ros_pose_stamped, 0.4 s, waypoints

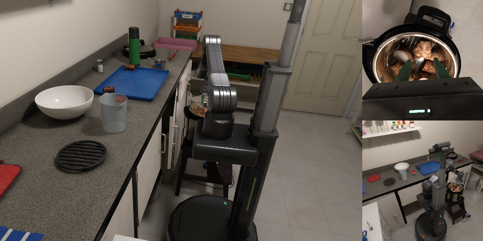R 114 -655 770, 0 0 -100, -92 -40 0, 52. Base. Camera 154 1137 1640, 7 -86 -50, -99 -11 6
pose: {position: {x: 0.1137, y: -0.6551, z: 0.7702}, orientation: {x: -0.836, y: 0.549, z: -0.002, w: 0.001}}
gripper: {position: 0.0519}
base: {forward: 0.0000, left: 0.0000, turn_left: 0.000}

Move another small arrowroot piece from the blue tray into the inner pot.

pose: {position: {x: 0.1359, y: -0.6058, z: 0.8270}, orientation: {x: -0.821, y: 0.571, z: -0.002, w: 0.002}}
gripper: {position: 0.1006}
